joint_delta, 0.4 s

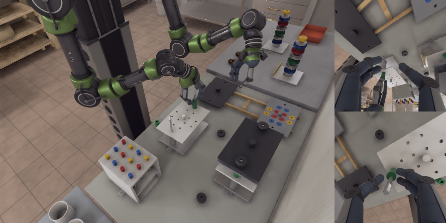R joints -41 -11 126 15 -68 150, 373 51 155, 20 7 -98, -36 -92 -14, 26, tips 0 -22 145, 12 21 147, -12 21 147. L joints 10 8 116 40 -98 157, 497 192 215, -15 -27 -95, 83 -56 3, 37, tips 0 27 145, 12 -26 146, -12 -27 146. Torso joints 670. Base. Camera 750 -504 800, -48 48 -73, 77 64 -9

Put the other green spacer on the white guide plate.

R515554598496351547518t500491500i500509500m500509500 L448443650548423465492t500497500i500503500m500504500 B500500500
